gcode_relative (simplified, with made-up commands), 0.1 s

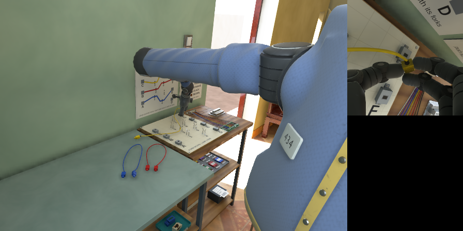R 177 -1224 67, -1 -56 -83, -30 -79 54, 4, tips 0 -13 159, 15 20 159, -15 6 159. Base. Camera 399 287 684, -10 -91 -40, -100 9 5

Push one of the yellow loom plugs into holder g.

G91 G1 X1.4 Y-6.1 Z-0.5 A-0.9 B-6.5 C-4.0 S0.0
M100 (index) 0.0 -1.1 -0.6
